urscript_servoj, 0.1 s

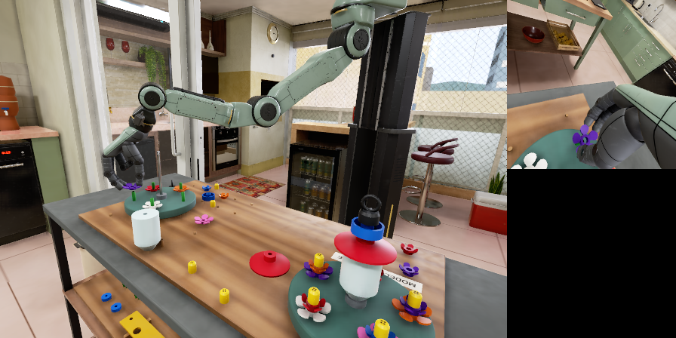R joints -3 48 54 -10 -78 22, 831 28 100, -17 6 -98, 93 -32 -18, 34, tips 20 28 149, 31 81 150, 9 82 150, -13 50 70. Torso joints 715. Base. Camera 725 826 345, -33 -91 -26, -94 33 3
servoj([-0.0531, 0.8456, 0.9505, -0.1718, -1.3635, 0.3870])
rq_move(179)
set_thumb([0.020, 0.028, 0.149])
set_index([0.031, 0.081, 0.150])
set_middle([0.009, 0.082, 0.150])
set_ring([-0.013, 0.050, 0.070])
set_torso([0.715])
set_base([0.000, 0.000, 0.0000])

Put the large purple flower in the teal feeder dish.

servoj([-0.0532, 0.8407, 0.9300, -0.1735, -1.3370, 0.3916])
rq_move(212)
set_thumb([0.021, 0.038, 0.147])
set_index([0.031, 0.078, 0.149])
set_middle([0.008, 0.079, 0.149])
set_base([0.000, 0.000, 0.0002])
